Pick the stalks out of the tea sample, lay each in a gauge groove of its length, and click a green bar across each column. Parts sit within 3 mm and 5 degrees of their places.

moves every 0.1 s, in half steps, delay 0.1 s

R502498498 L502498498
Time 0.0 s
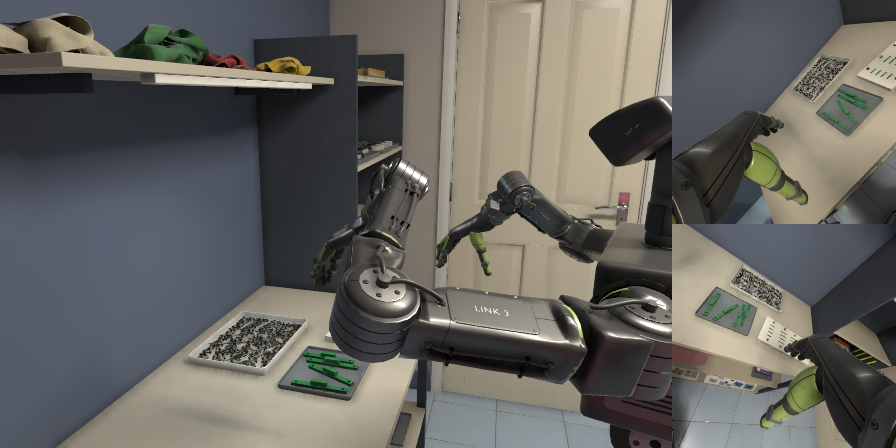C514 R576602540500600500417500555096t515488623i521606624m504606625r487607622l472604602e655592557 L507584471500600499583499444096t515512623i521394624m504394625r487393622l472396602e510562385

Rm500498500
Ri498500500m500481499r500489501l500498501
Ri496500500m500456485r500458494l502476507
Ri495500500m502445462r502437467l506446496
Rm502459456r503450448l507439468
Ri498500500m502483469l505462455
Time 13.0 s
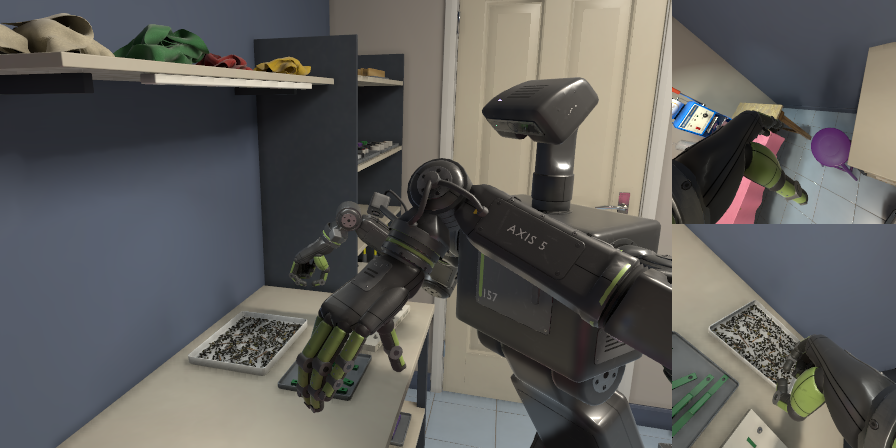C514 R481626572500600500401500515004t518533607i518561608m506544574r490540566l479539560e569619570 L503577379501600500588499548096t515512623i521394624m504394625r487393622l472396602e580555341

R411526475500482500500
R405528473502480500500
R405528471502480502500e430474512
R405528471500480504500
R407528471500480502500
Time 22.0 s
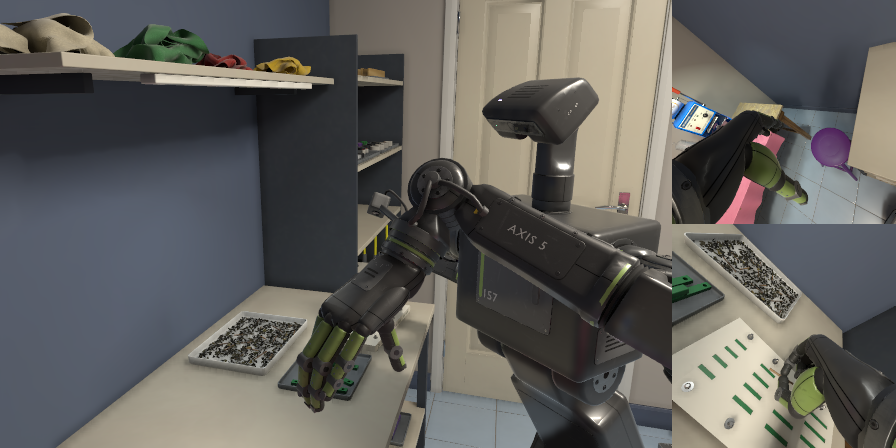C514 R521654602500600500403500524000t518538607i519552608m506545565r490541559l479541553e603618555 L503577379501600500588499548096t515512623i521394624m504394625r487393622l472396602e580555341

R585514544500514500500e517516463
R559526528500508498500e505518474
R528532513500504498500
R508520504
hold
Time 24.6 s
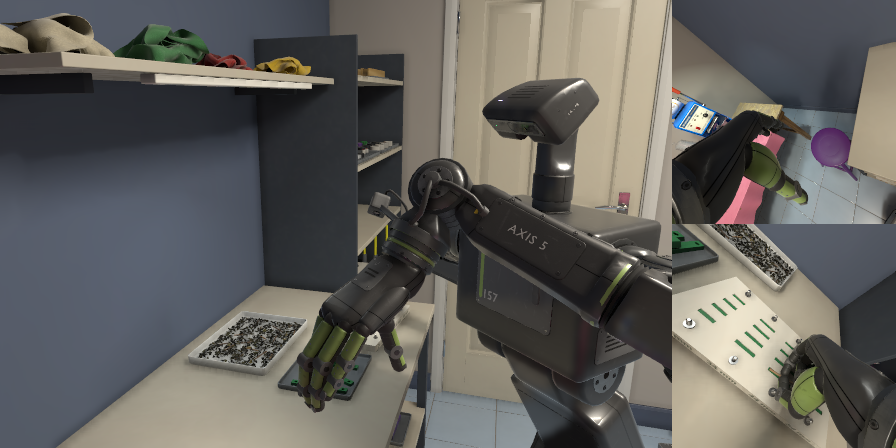C514 R536662608500600500404500530000t517538607i519552608m506545565r490541559l479541553e607622546 L504577379501600500588499548096t515512623i521394624m504394625r487393622l472396602e580555341

hold
hold
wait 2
R502498500500508500500
R504496498500514500500
R502496496500510500500
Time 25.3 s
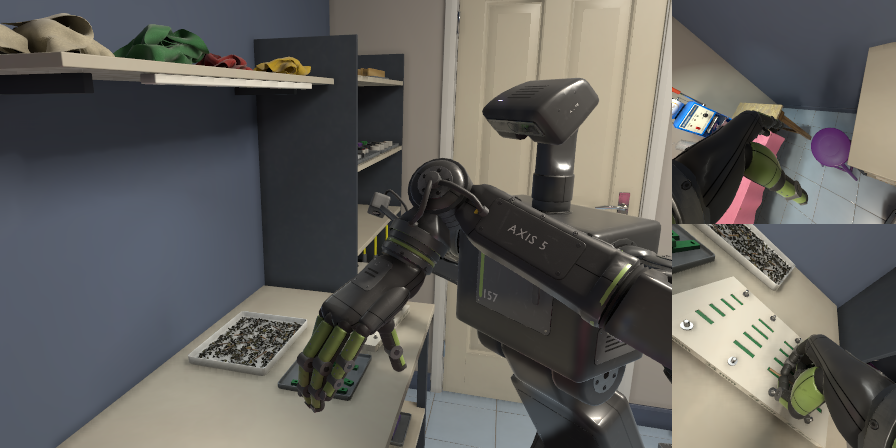C514 R536662608500600500406500533000t517538607i519552608m506545565r490541559l479541553e608622546 L503577379501600500588499548096t515512623i521394624m504394625r487393622l472396602e580555341

R500498496t500503498i500497498r500501499
R500500496t500501499i500499499r500501500
Rt500499500i500501500r500499500
Rt500496500i499503500r500499500
Rt500494501i499505500
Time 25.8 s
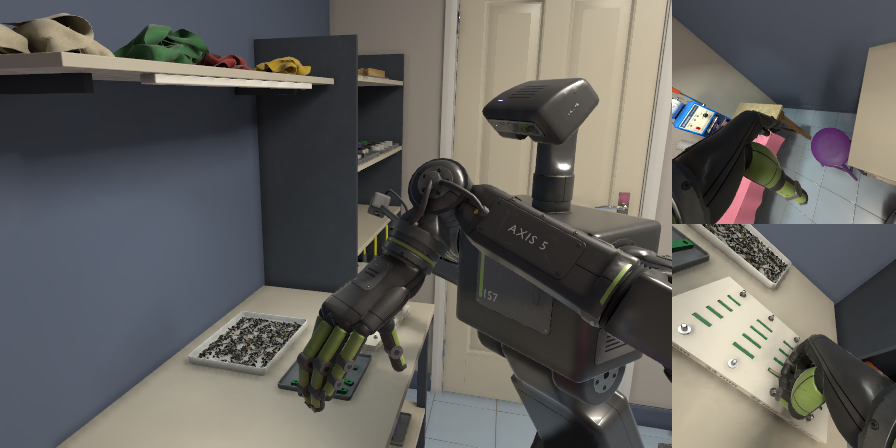C514 R536662607500600500407500536000t517538606i519553608m506545565r490541559l479541553e608622545 L503577379501600500588499548096t515512623i521394624m504394625r487393622l472396602e580555341

Rt501491502i499508500m500499503r500500502l500499502
Rt501491503m500499504r500498503l500500503
Rt502492501i500503500m500500503r500500506l500499503
R502500496m500500502r500500504l500500503
R502496496m500500502r500501503
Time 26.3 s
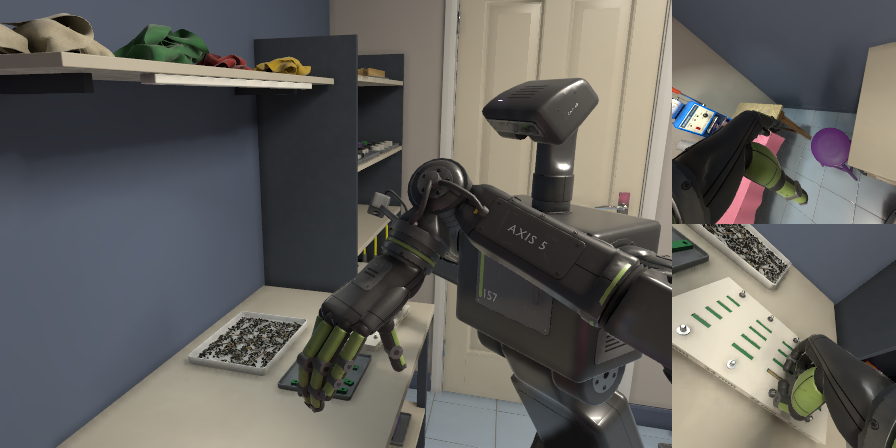C514 R536662608500600500407500536006t516531606i518561608m506544569r490540563l478540556e608622545 L503577379501600500588499548096t515512623i521394624m504394625r487393622l472396602e580555341

R502486502t503496500m500500505r500500502l500500502
R511474530t503498500
R518466556t501502500m500500502
R513474544t499506499m500500501l501500501
hold
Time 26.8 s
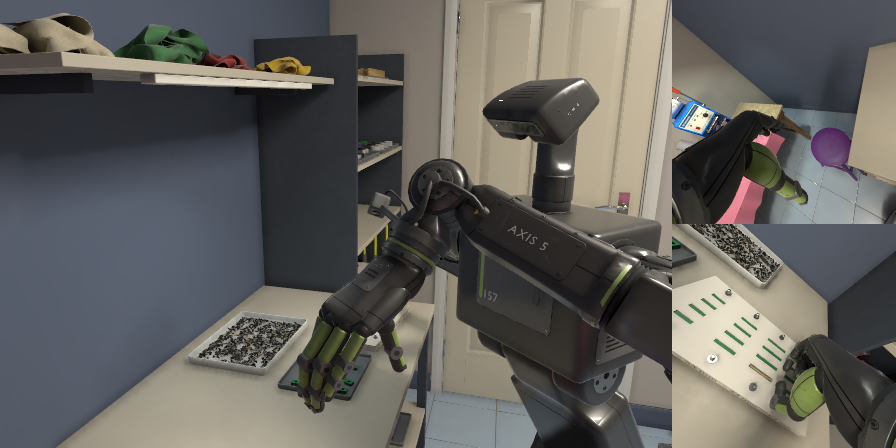C514 R539657615500600500407500536008t519529606i518561608m506544574r490540566l478540558e608619550 L504577378501600500588499548096t515512623i521394624m504394625r487393622l472396602e580555341

Rt499503500
R500498498l500499501
R498496496
R478488491502500500500
R455482483502498500500
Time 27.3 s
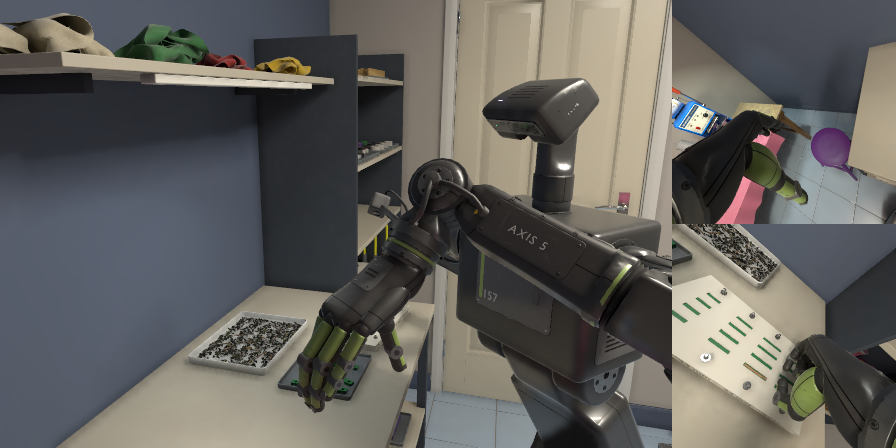C514 R538656615500600500407500536004t518533606i518561608m506544574r490540566l478539560e607618551 L504577379501600500588499548096t515512623i521394624m504394625r487393622l472396602e580555341

R429484476502494502500
R409490469500494502500
R399494465500494500500
R401498465500494500500
R401498467500492500500
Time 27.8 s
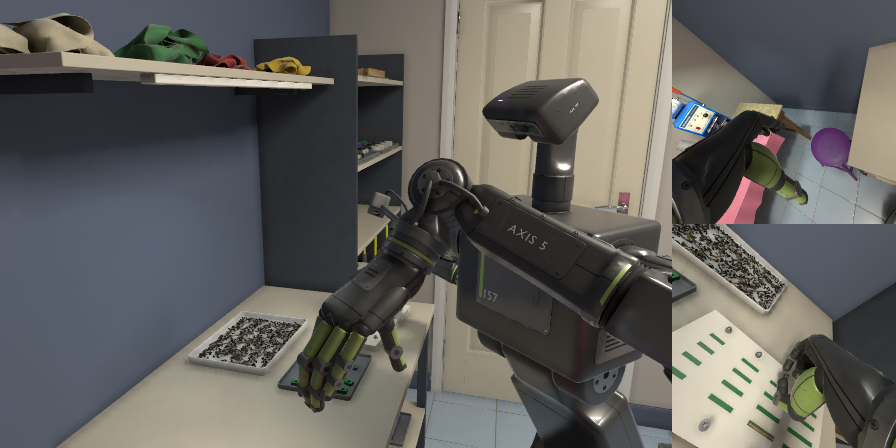C514 R516654608500600501405500531004t518533606i518561608m506544574r490540566l478539560e599620556 L503577379501600500588499548096t515512623i521394624m504394625r487393622l472396602e580555341

R403496467500492500500
R401496465500494500500
R403496465500494502500e429512520
R403496465502494502500e424510516
R405498465502494500500
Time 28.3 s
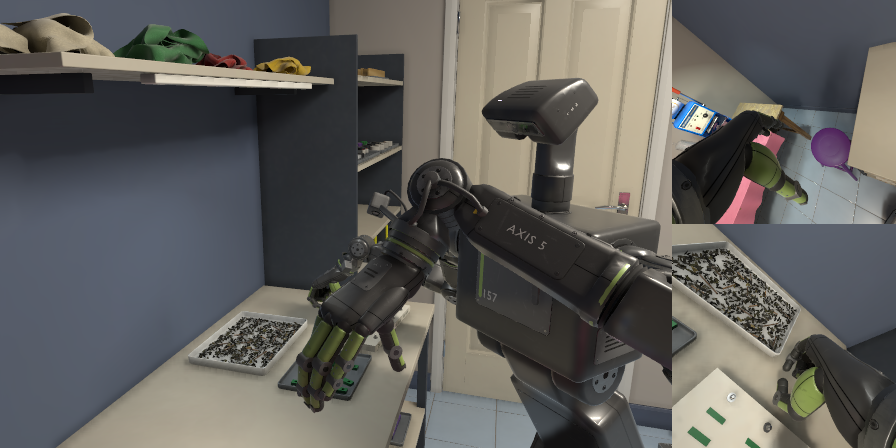C514 R489654599500600500403500525004t518533606i518561608m506544574r490540566l478539560e582623564 L503577379501600500588499548096t515512623i521394624m504394625r487393622l472396602e580555341

R403498465500492500500
R405504467500494502500
R415516468500494502500
R427528472500494502500
R449532481
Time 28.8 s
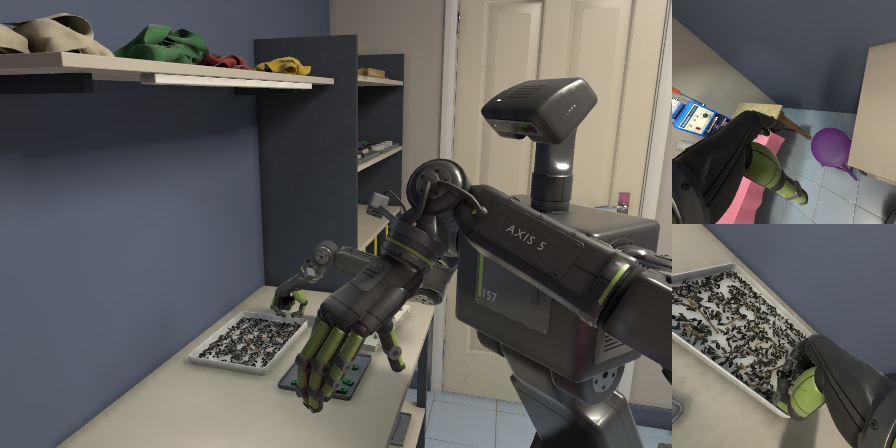C514 R464657591500600500402500519004t518533606i518561608m506544574r490540566l478539560e561623567 L503577379501600500588499548096t515512623i521394624m504394625r487393622l472396602e580555341

R470526487
R488514492
hold
R502498500500498500500
hold
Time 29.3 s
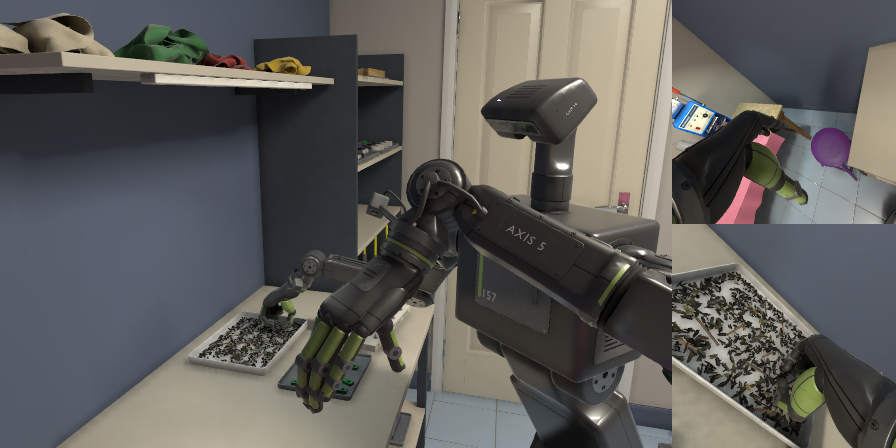C514 R458662588500600500402500519004t518533606i518561608m506544574r490540566l478539560e554624566 L503577379501600500588499548096t515512623i521394624m504394625r487393622l472396602e580555341

hold
hold
hold
R504496498
R506496500
